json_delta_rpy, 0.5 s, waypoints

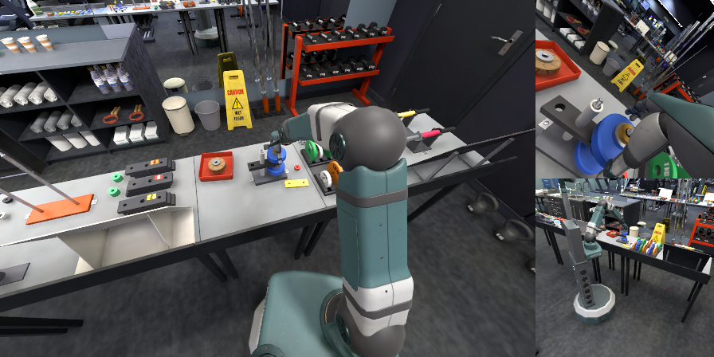R 618 267 935, 0 0 -100, 91 41 0, 96, tips 14 -10 124, 21 107 124, 4 104 126. Base. Head 11 53. Camera 13 188 1543, 60 12 -79, 19 -98 0

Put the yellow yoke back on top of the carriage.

{"arm": {"position": {"x": 0.3, "y": -0.9, "z": 14.9}, "thumb": {"thumb_x": 0.9, "thumb_y": 2.0, "thumb_z": 0.4}, "index": {"index_x": -0.2, "index_y": -6.0, "index_z": 1.8}, "middle": {"middle_x": 0.0, "middle_y": -2.4, "middle_z": 0.0}}}
